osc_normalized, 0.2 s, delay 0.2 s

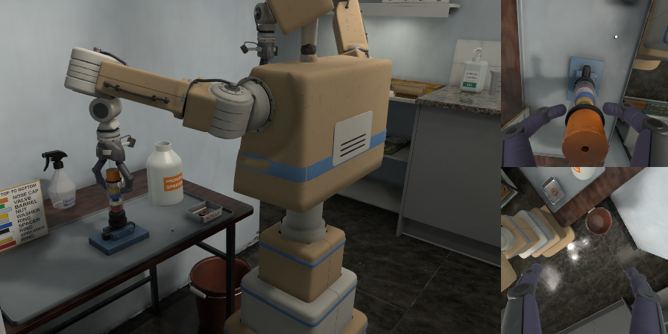R 355 -255 401, 0 0 -100, 79 -61 0, 126, tips 0 -74 146, 0 74 147. L 434 310 165, 0 0 -100, -98 -19 0, 50, tips 0 33 131, 0 -33 132. Base. Camera -536 884 645, 60 -72 -35, -76 -64 2

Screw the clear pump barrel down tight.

[0.000, 0.000, 0.000, 0.000, 0.000, 0.000, -1.00, 0.000, 0.000, 0.000, 0.000, 0.000, 0.000, -0.001, 0.000, -0.002, 0.000, 0.000, 0.000, 0.31, 0.000, -0.032, -0.004, 0.000, 0.031, -0.003, 0.000, 0.000, 0.000]
